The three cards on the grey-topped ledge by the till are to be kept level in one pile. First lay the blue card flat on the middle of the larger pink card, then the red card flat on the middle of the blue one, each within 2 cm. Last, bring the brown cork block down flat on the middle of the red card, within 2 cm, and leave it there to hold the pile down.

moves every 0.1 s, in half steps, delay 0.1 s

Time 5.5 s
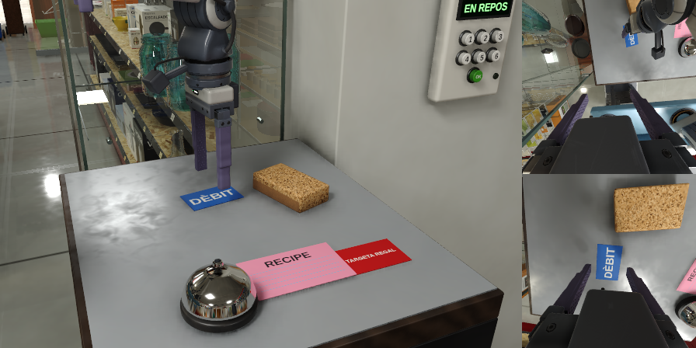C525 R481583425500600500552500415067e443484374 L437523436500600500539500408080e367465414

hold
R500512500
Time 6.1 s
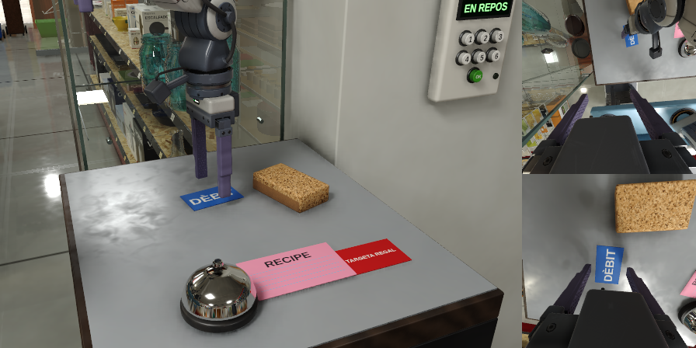C525 R481588425500600500553500415067e443485375 L437523436500600500539500408080e367465414

R500524500
R500514500
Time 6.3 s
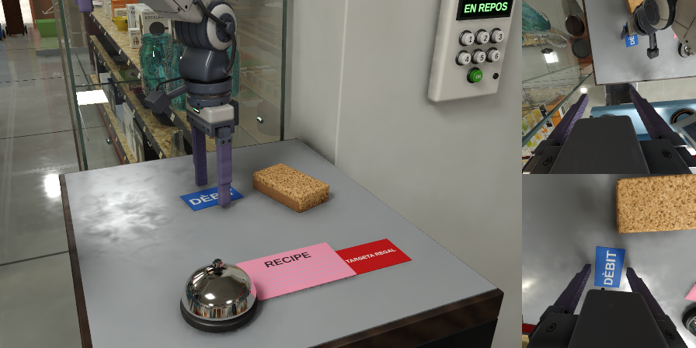C525 R481591425500600500553500415067e444486376 L437523436500600500539500408080e367465414

hold
hold
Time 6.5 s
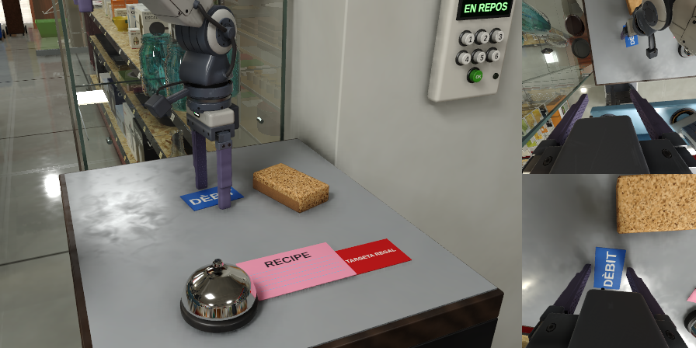C525 R481592425500600500553500415067e445487376 L437523436500600500539500408080e367465414

R500502500500502500483
hold
R500500500
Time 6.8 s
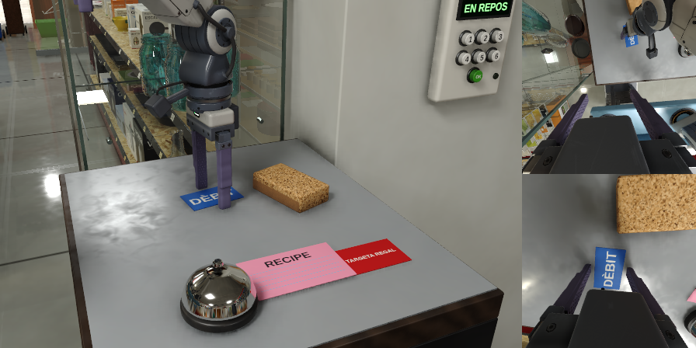C525 R481592425500600500553500415062e444487376 L437523436500600500539500408080e367465414

hold
hold
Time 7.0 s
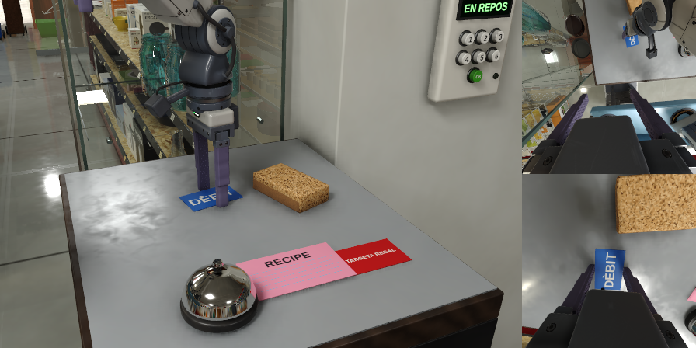C525 R481592425500600500552500415053e444487376 L437523436500600500539500408080e367465414

hold
R500486500
R502470496
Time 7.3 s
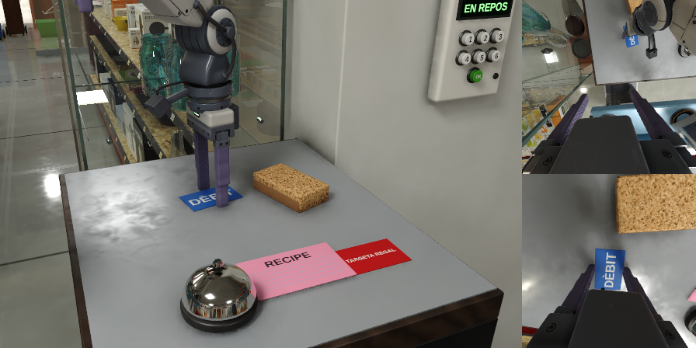C525 R481592425500600500552500415053e444487376 L437523436500600500539500408080e367465414

R509446484
R520434467500504500500
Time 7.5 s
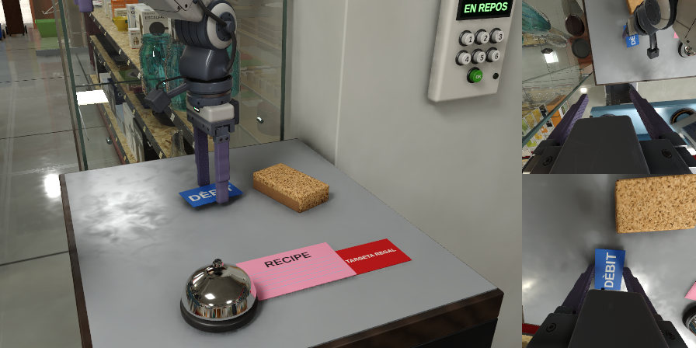C525 R481589425500600500552500415053e444486376 L437523436500600500539500408080e367465414

R538440440500506500500
R552458415500508500500
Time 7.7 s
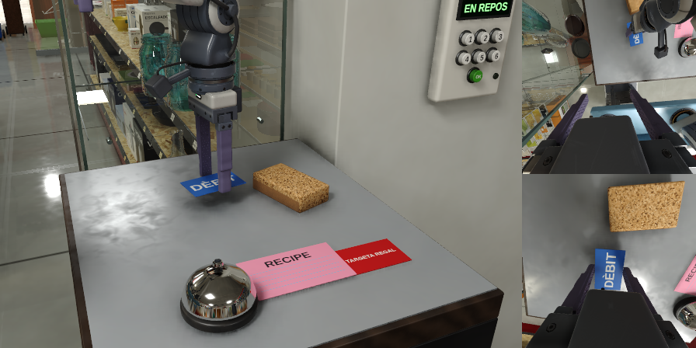C525 R483583422500600500551500414053e443483373 L437523436500600500539500408080e367465414

R563478400500510500500
R565490395500510500500
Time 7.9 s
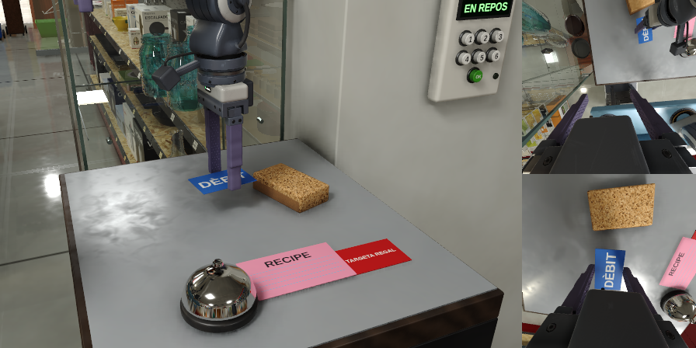C525 R488580414500600501549500413053e444481368 L437523436500600500539500408080e367465414

R565496395498510499500
R566500393498510499500
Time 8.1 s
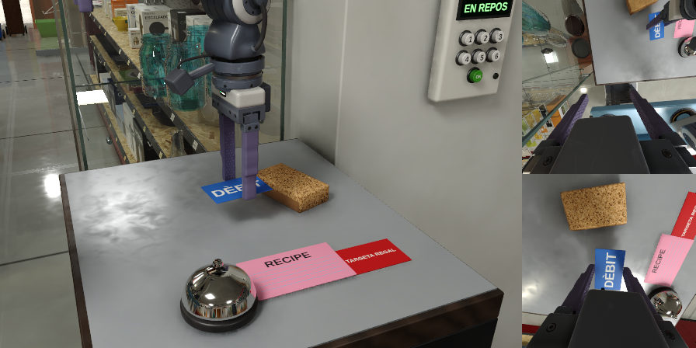C525 R493579405500600501547501411053e445479363 L437523436500600500539500408080e367465414

R567500394498510499500
R567504396498510499500
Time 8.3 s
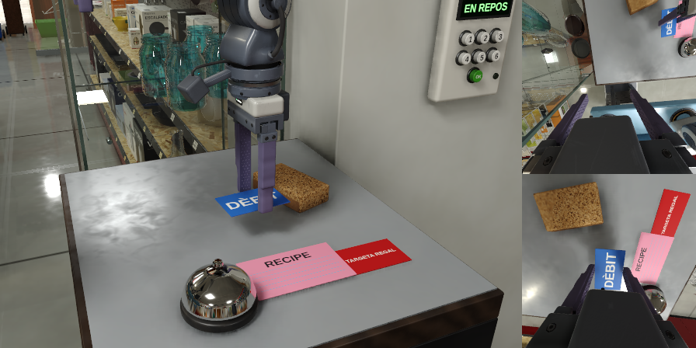C525 R499579396500600500544500410053e447478359 L437523436500600500539500408080e367465414

R561510404498510499500
R552520415500508500500
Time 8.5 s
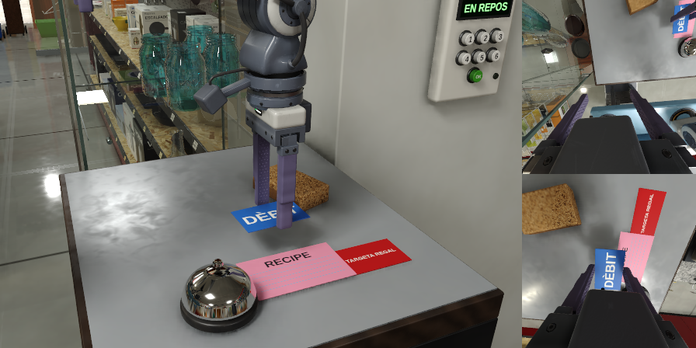C525 R505579387500600500541500409053e450478355 L437523436500600500539500408080e367465414

R537528442
R521530465500502500500
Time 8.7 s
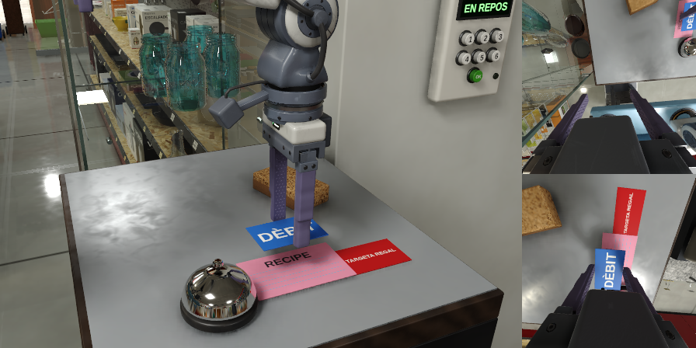C525 R509581380500600500539500408053e452479352 L437523436500600500539500408080e367465414

R508522486
hold
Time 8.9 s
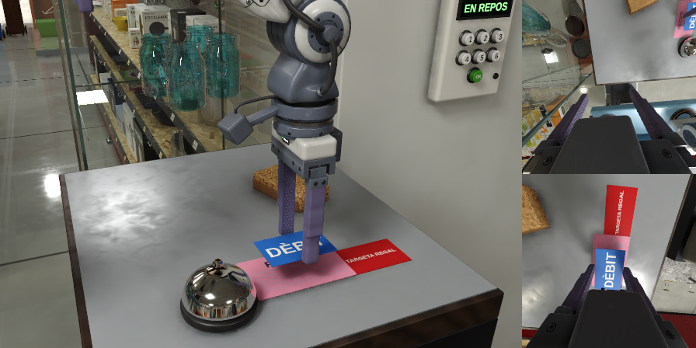C525 R511584377500600500538500408053e454480351 L437523436500600500539500408080e367465414

hold
hold
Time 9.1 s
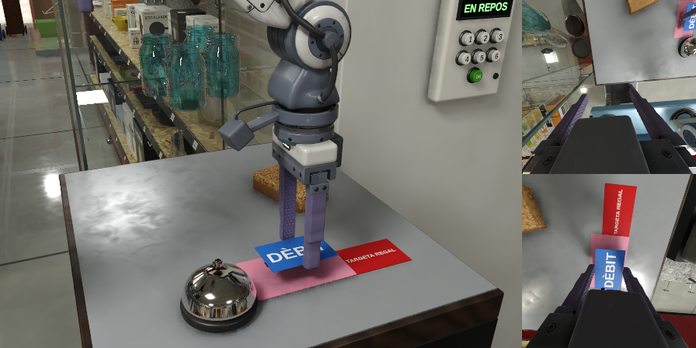C525 R511585377500600500538500408053e455480351 L437523436500600500539500408080e367465414

hold
R498508504500502500500
R500518504500504500500
R500530506
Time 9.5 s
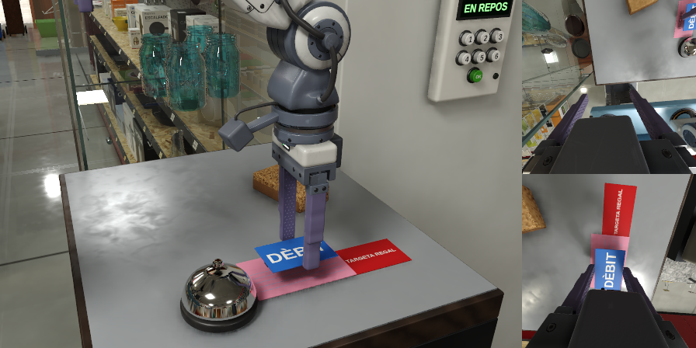C525 R511585377500600500538500407053e455480351 L437523436500600500539500408080e367465414

R500532504
R499528502500502500500
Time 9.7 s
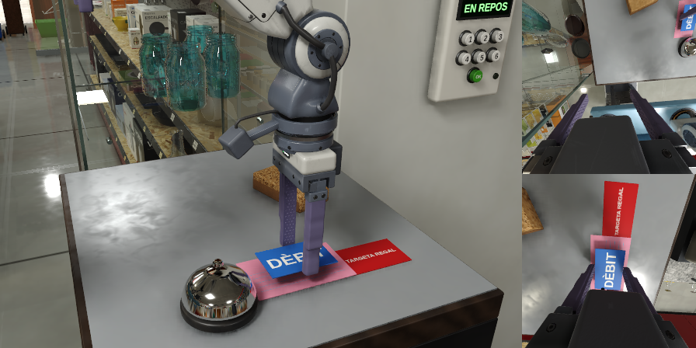C525 R511588377500600500537500407053e456481352 L437523436500600500539500408080e367465414

R500520500
hold
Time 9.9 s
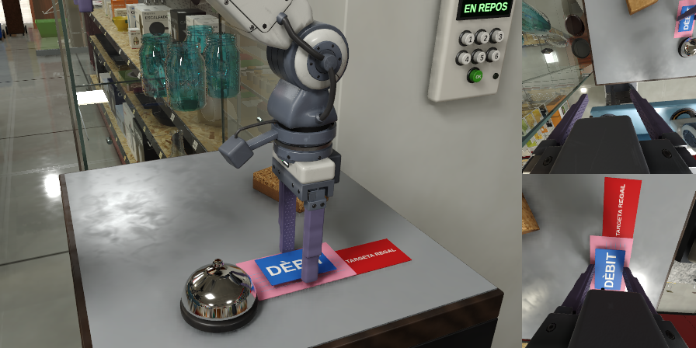C525 R511590377500600500536500407053e457482353 L437523436500600500539500408080e367465414

R500504500500500500511
hold
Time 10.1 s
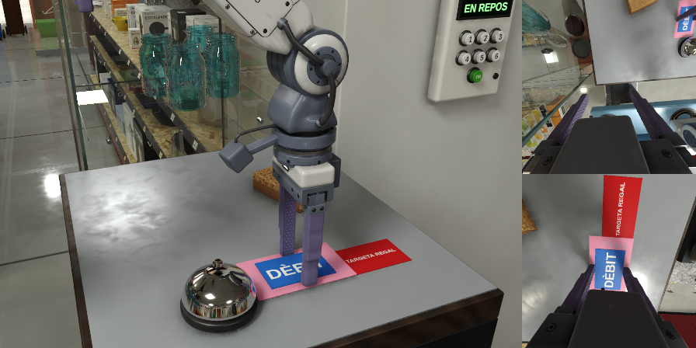C525 R511591377500600500536500407056e458483353 L437523436500600500539500408080e367465414

hold
hold
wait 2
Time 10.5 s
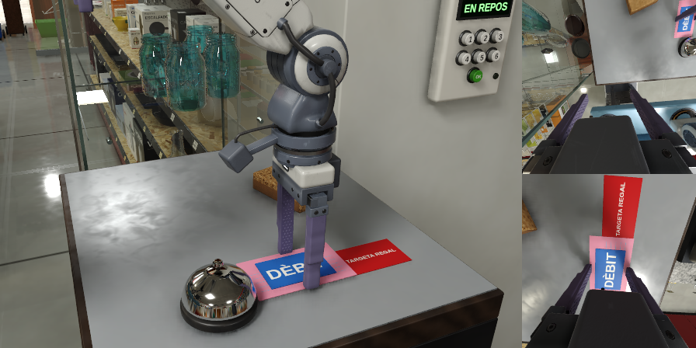C525 R511591377500600500536500407064e458483353 L437523436500600500539500408080e367465414

R500486500
R504472502500500500503
R521452507
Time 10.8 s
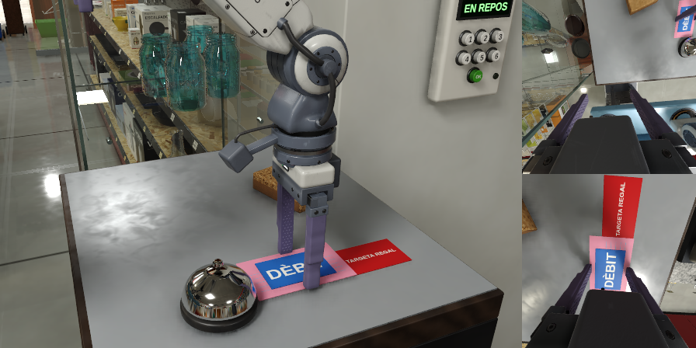C525 R511591377500600500536500407064e458483353 L437523436500600500539500408080e367465414

R542444513500498500500
R573452521
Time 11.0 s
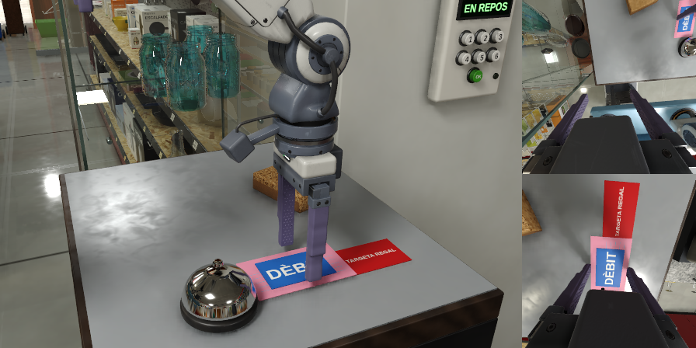C525 R513586378500600500536500407067e457482352 L437523436500600500539500408080e367465414

R593472527500496500500
R600492530
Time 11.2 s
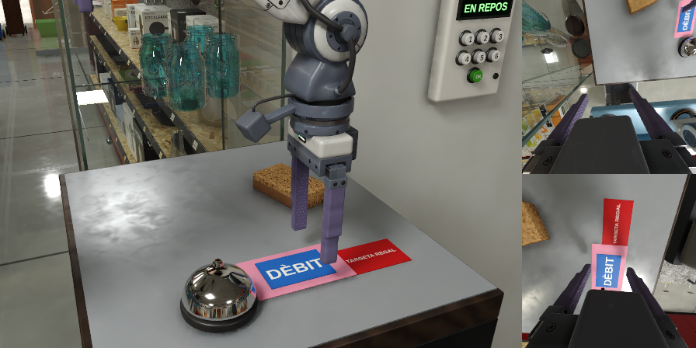C525 R517582379500600500537500407067e459483353 L437523436500600500539500408080e367465414

R593504527
R570514520
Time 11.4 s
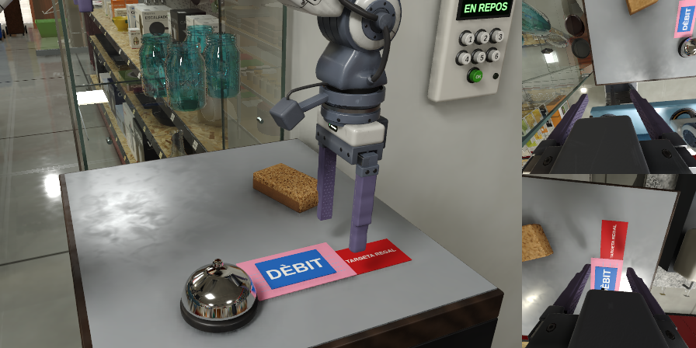C525 R526581382500600500538500407067e464489355 L437523436500600500539500408080e367465414

R545518512501498498500
R521516507
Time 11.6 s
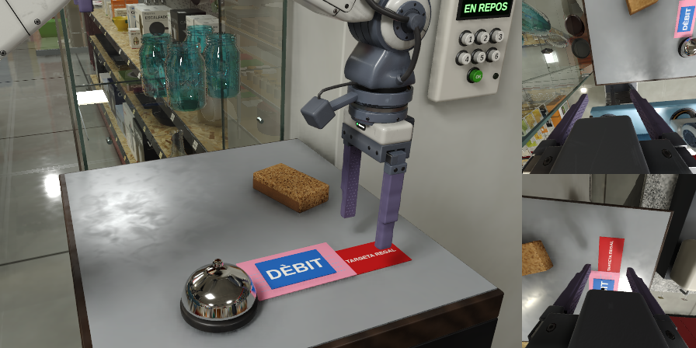C525 R533582384500600500538500408067e469495356 L437523436500600500539500408080e367465414

hold
hold
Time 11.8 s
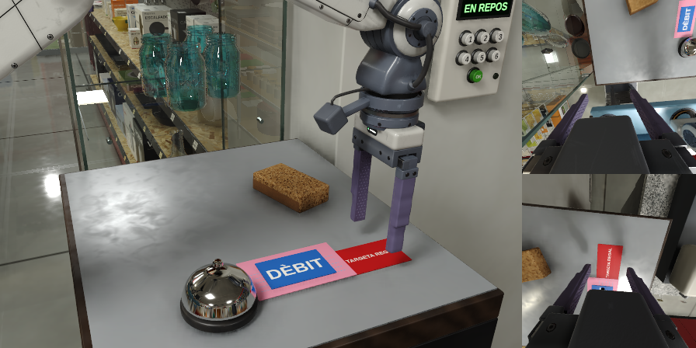C525 R535584385500600500539500408067e471497357 L437523436500600500539500408080e367465414

hold
R500512500
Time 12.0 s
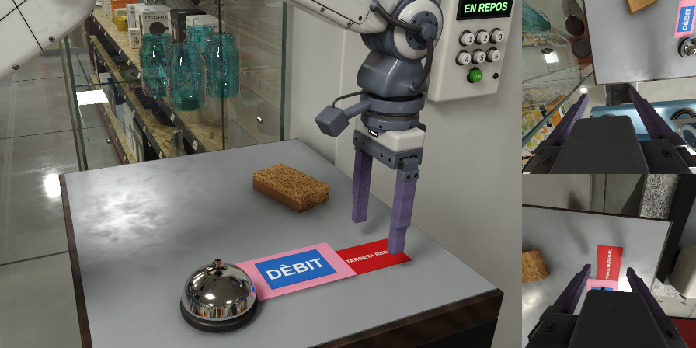C525 R536584385500600500539500408067e471497357 L437523436500600500539500408080e367465414

R498526499
R498538499
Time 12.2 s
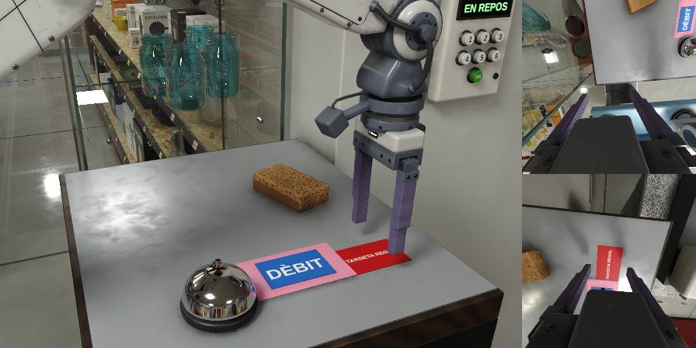C525 R536585385500600500539500408067e471497357 L437523436500600500539500408080e367465414

R498540499
R498534499
